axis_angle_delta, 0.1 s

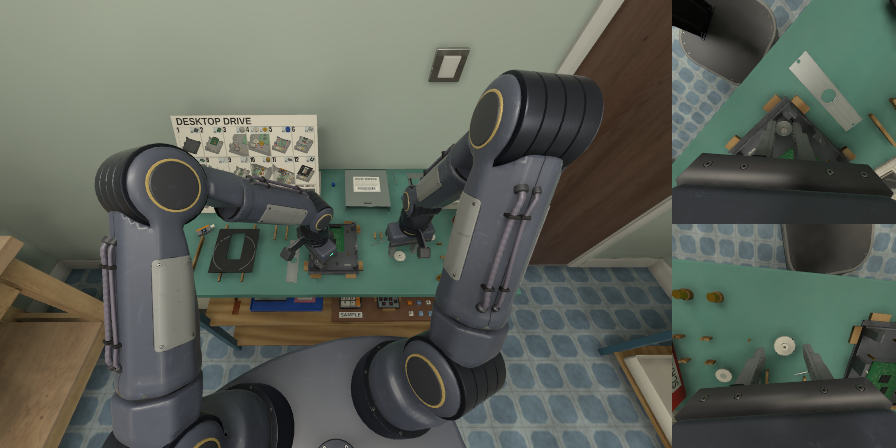R 370 -301 46, 0 0 -100, 8 100 0, 54. L 409 -65 36, 0 0 -100, 90 43 0, 22. Base. Head -15 54. Camera 43 -20 724, 56 -15 -81, -26 -97 0

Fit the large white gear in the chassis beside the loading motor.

right position: 0.0 0.1 -0.5; rotation: 0.31 0.95 0.00 0.5; gripper: 4.1
left position: 0.0 -0.1 -0.2; gripper: 0.0
base: 0.0 0.0 0.0
